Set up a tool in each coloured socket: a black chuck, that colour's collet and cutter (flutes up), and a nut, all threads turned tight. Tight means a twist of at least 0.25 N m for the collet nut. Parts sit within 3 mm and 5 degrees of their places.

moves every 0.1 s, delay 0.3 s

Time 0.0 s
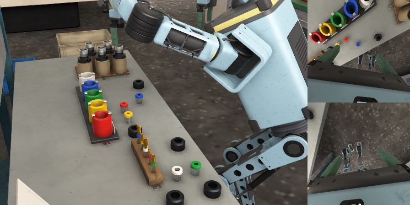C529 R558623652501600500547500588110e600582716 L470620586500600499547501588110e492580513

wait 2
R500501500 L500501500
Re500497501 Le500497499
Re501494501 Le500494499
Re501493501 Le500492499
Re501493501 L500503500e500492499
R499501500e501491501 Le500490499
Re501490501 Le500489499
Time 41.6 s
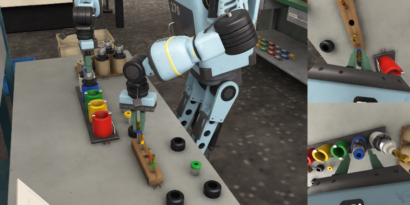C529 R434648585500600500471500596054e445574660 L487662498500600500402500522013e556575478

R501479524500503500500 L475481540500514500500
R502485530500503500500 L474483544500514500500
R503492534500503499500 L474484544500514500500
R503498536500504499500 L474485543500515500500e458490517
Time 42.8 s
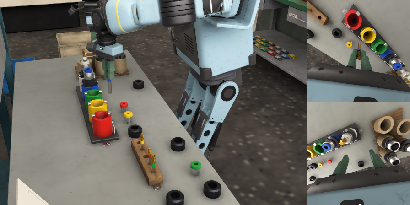C529 R437636621500600500484500599063e445567699 L457638548500600500431500572013e510563498

R503509535500503500500 L474486543501514501500
R502510533500503500500 L476489540500513501500
R502510531500503500500 L478491536500512500500
R502509527500503500500 L482495529500510500500
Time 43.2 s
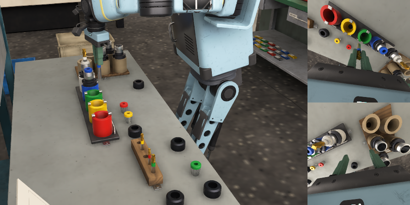C529 R438641637500600500490500599063e449569713 L445632567500600500448500586013e497562513

R502508522e511500518 L485497523500507501500
R502507516501501500500 L489500517500505501500
R501505511501501500500 L493502512500504500500
R501505508500501499500 L496505507500503500500
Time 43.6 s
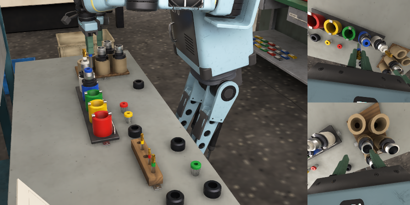C529 R439645649500600500494500600063e455571724 L437629582500600500463500593013e489562527

R500504506500501500500 L497504505500502500500
R500502503500501500500 L498503502500501500500
hold
hold
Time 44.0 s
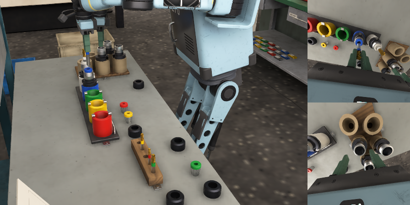C529 R439647654500600500495500600063e457571727 L434630587500600500469500595013e487564531

R500500500
hold
hold
R499505500 L500501499
R499511500 L500503498
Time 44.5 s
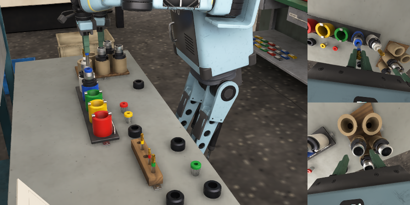C529 R439647655500600500496500600063e457571727 L433631587500600500469500595013e487564532

R499519500 L500505498
R499524500 L500505498
R499521500 L501505499
R500513500500500500468 L501505500
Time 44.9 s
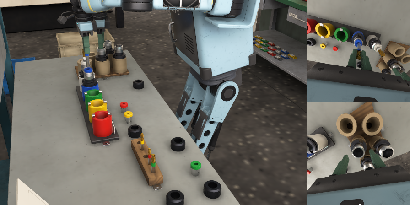C529 R439652655500600500496500600063e456573726 L433632586500600500469500595013e487565531

R500506500 L500506500
L500505500
L500503500
hold
